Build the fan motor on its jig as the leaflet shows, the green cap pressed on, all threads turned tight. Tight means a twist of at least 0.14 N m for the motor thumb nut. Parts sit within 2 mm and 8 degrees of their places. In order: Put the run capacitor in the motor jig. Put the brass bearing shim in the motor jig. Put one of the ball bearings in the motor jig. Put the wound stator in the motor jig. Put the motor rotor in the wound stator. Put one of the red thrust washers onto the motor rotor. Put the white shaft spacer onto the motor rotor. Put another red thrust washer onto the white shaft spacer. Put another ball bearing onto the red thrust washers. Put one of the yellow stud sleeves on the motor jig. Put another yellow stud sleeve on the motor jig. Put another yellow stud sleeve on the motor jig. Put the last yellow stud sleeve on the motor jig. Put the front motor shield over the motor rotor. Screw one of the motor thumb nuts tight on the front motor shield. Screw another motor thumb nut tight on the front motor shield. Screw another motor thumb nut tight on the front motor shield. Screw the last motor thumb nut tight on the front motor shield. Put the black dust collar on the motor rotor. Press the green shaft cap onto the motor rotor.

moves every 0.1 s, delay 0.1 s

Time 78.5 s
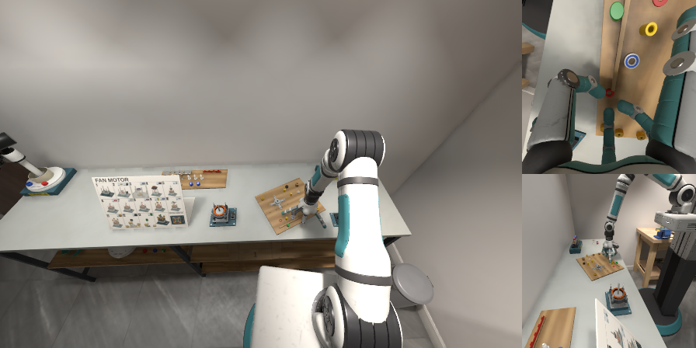C550 R561733372500600500534500594027t500478633i612463630m512517632r487518632l387463629e558576331

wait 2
R503509501
R504518502
R503517501
R502510499
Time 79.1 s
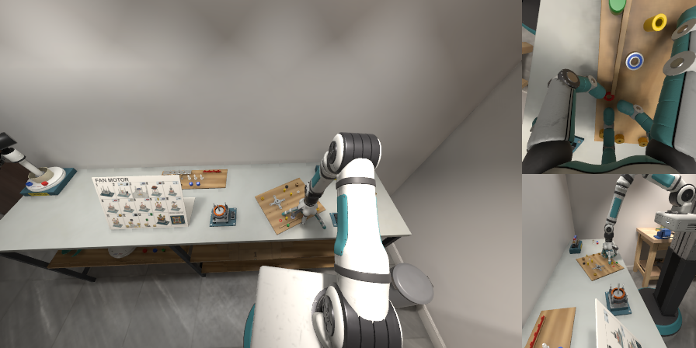C550 R562738373500600499534500594027t500478633i612463629m512517632r487518632l387463629e558580333

R501504498
Rm501501501r500500501
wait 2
Rt500503501m499498501r501498501
R500502498t500504501m498497501r502497501
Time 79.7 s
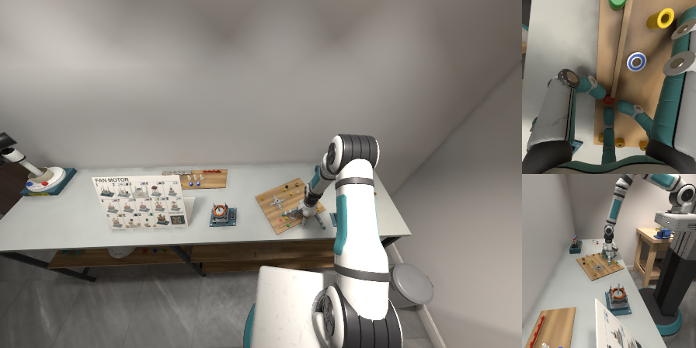C550 R562739373500600500534500594026t500479632i612463629m512517632r487517632l387463629e558582334

hold
Rt500504501m497497501r503497501
Rt500504501m497497501r503497501
Rt500501500m499499500r501499500
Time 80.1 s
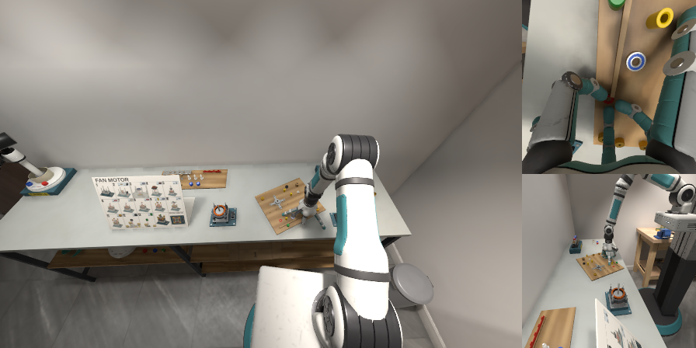C550 R562739374500600500534500594018t500483632i612463629m510514632r489514632l387463629e558582334

Rt500503498i499501501m498497498r502497498l502501502
Rt500507495i495502504m496494496r504494496l504501504
R501502498t500509494i494502505m495493495r505493495l506502505
Ri494502505l506502505
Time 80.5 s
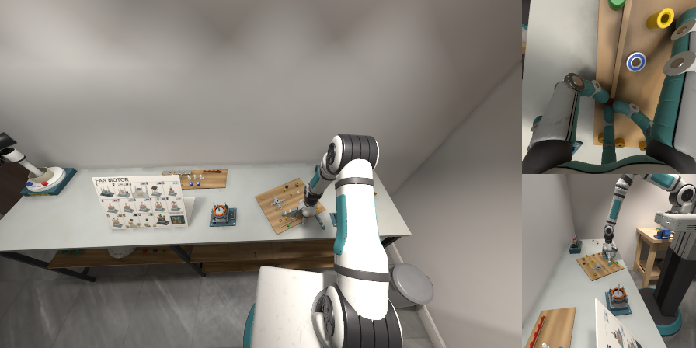C550 R562739373500600500534500594012t500486631i611464631m508511631r491512631l389464630e558582334

Ri494502505l506502505
Ri494502505l506502505
Ri494502505l506502504
Ri494502505l506502504
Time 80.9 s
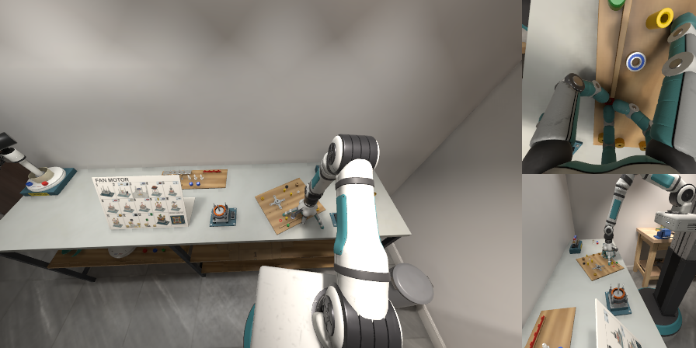C550 R562739374500600500534500594012t500486631i608465633m508511631r491512631l396466636e559582335

Rl506502504
Ri494502505l507502504
hold
Rl507502504
hold
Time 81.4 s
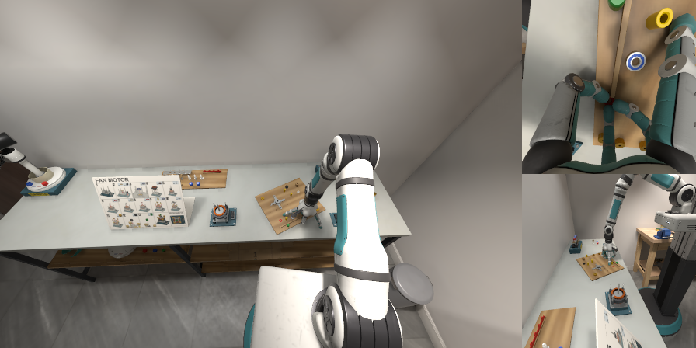C550 R562739374499600500534500594012t500487632i608465634m508511632r491512632l404469641e559582335

Ri493502505l507502504
hold
R501501498l505502503
R500497498
R500489498
R493479498i494502505m495493494r505493494
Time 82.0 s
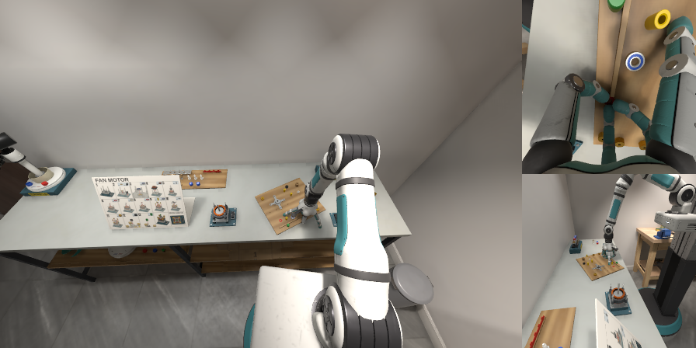C550 R562737373500600499534501594012t500487632i603467637m508511632r491512632l408470644e558580333

R482467498i494502504
R468466498i494502504
R458472499501501500500i497501502l501500500
R451479499i497501502
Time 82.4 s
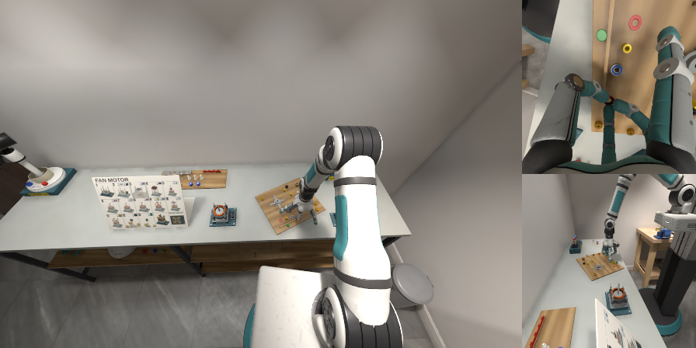C550 R551725373500600500534500594012t500487632i597469642m508511632r491512632l409471645e553572329

R449482499
R449483500499501501500
R449484499
R449484499500501501500
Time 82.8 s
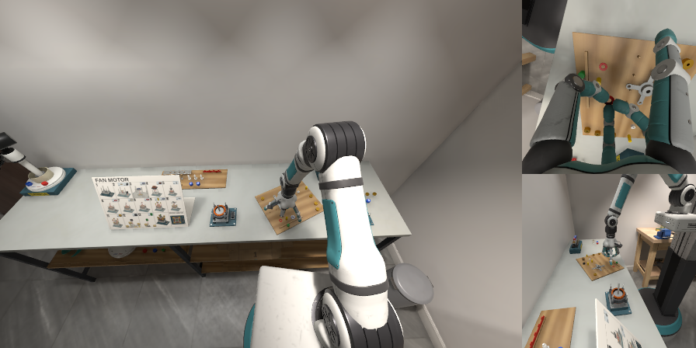C550 R529718373500600500536500593012t500487632i595469643m508511632r491512632l410471645e540566324

R449484499500502500500
R449483499
R449483499500501501500
R449484499
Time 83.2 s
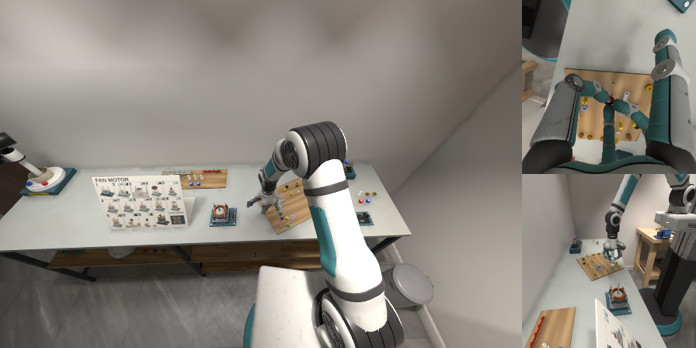C550 R507711373501600500538500593012t500487632i595469643m508511632r491512632l410471645e528564319

R450484499500501501500
R449484499
R449484499500501500500
R449483499500502500500
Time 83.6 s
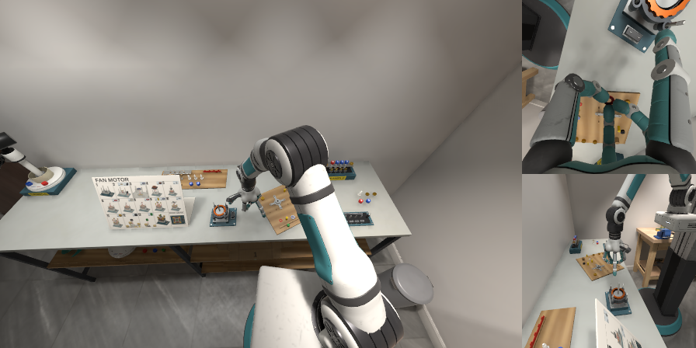C550 R484704373500600500539500592012t500487632i595469643m508511632r491512632l410471645e519564315

R449483499
R449484499
R449485499500501501500
R453491499
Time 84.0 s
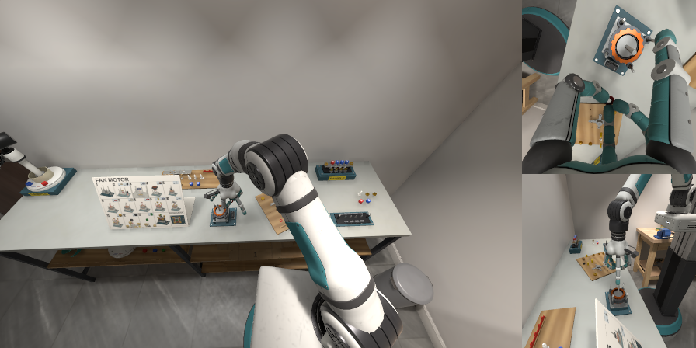C550 R461698373501600500541500591012t500487632i595469643m508511632r491512632l410471645e509567312

R461504498
R474513499
R488515499
R498511499
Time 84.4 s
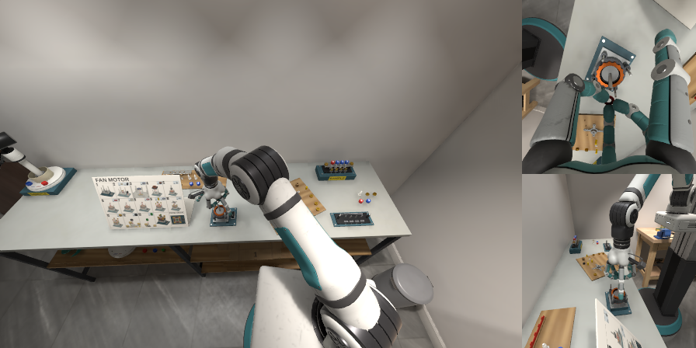C550 R446700372501600500541500591012t500487632i595469643m508511632r491512632l410471645e502575312

hold
hold
hold
hold
hold
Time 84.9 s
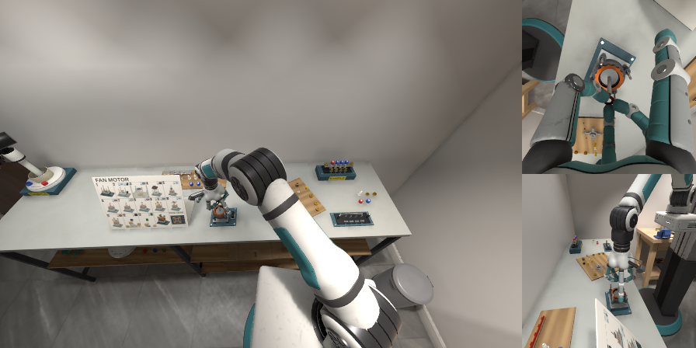C550 R446702372500600500541500591012t500487632i595469643m508511632r491512632l410471645e500577312

hold
R501502499
R500506499
R500507499
R500505499
R501505499
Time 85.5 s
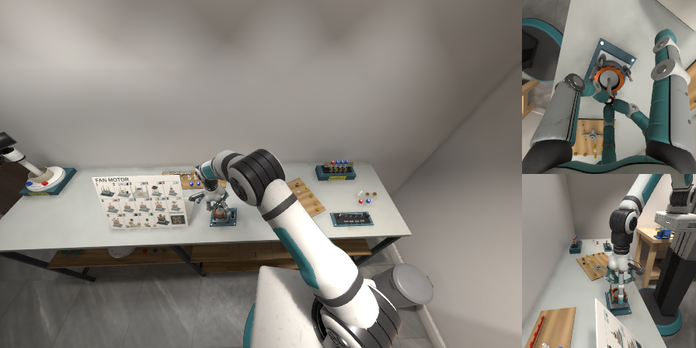C550 R446705372500600500541500591012t500487632i595469643m508511632r491512632l410471645e500578313

R501506499
R501511499
R501515499
R501517499
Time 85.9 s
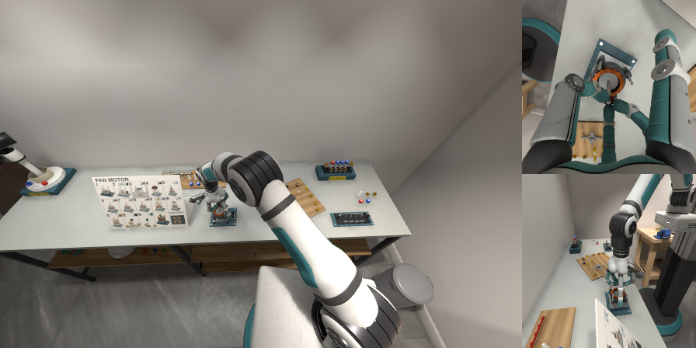C550 R446708373500600500541500591012t500487632i595469643m508511632r491512632l410471645e499581314

R501517499
R501517498
R501516498
R501511499
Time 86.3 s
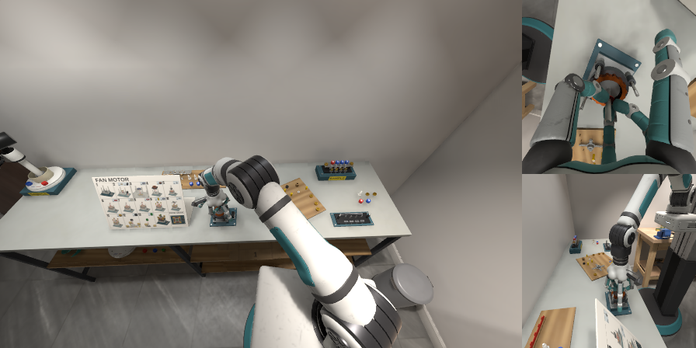C550 R446716372500600500541500591012t500487632i595469643m508511632r491512632l410471645e497586315

R501505499
R501501499
hold
hold
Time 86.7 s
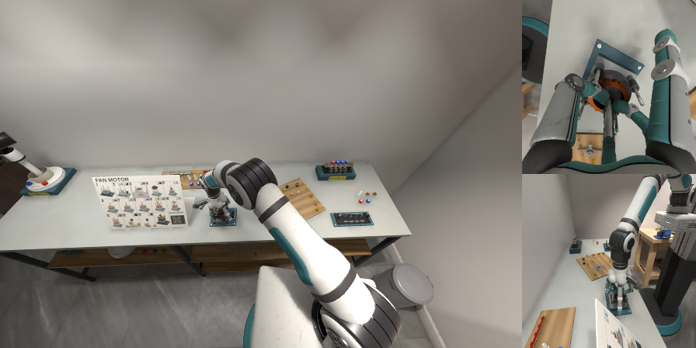C550 R446720372500600500541500591012t500487632i595469643m508511632r491512632l410471645e497588316

Rt500506495m496495496r504495496l501500500
Rt500502499m499498499r501498499l501500500
Rt500499500m500501500r500501500l499500500
Rl499500500
Rt500498500m501501500r499501500
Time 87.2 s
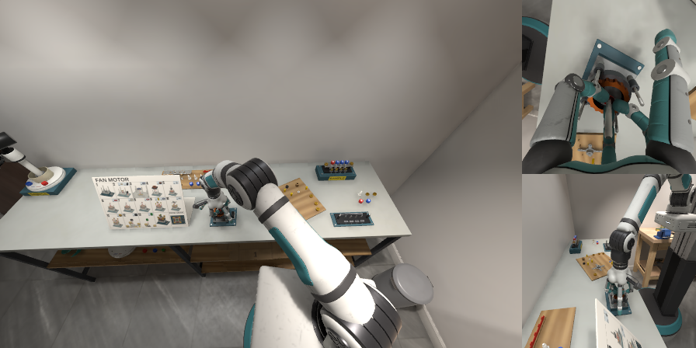C550 R446720372500600500541500591012t500486632i595469643m508511632r491512632l410471645e497588316

Rt500496500i505498497m502503500r498503500l494498497
Ri509497494m503503501l487496492
Rt500497501i512496491r498502501l485495491
Ri508497494l487496491
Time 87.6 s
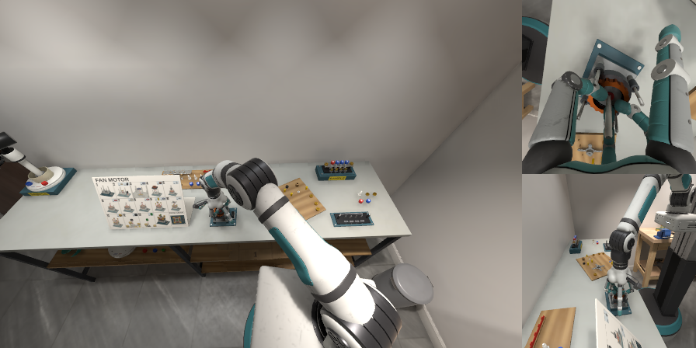C550 R446720372500600500541500591019t500483632i601467639m510514632r490514632l402468641e497588316

Rl489497491
Rt500499500i504499497l495498495
Ri504499496l497499497
Ri504499496
R502496499m501501500r500501500
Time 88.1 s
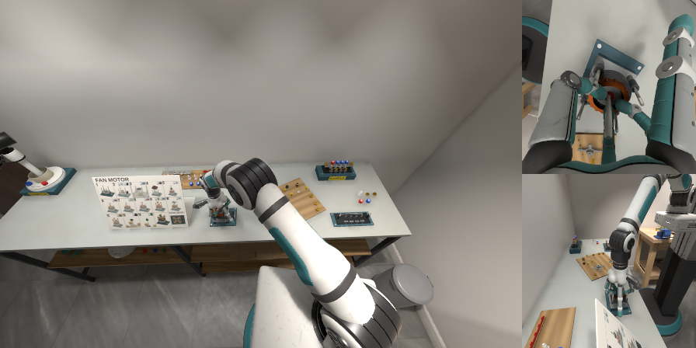C550 R446720372500600500541500591021t500481633i607465634m511515633r489515633l394465635e497588316

R507484497i507498493
R515472495
R530473490500497500500
R544483487500492500500i506498494
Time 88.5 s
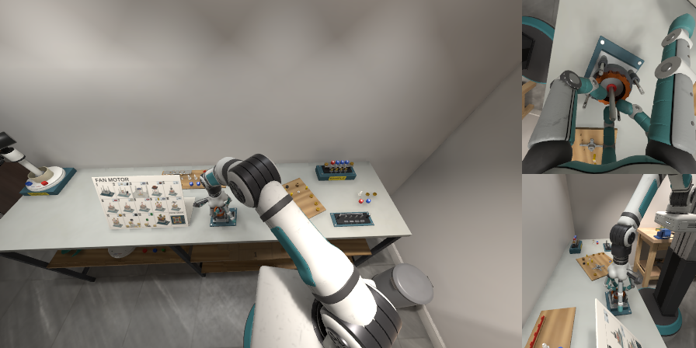C550 R449714372500600500541500591022t500481632i608465633m512516633r489516633l395466636e499582315

R552493486500486500500i504499496
R553499487500481500500
R553502488500477499500i504499496
R553502490500474499500
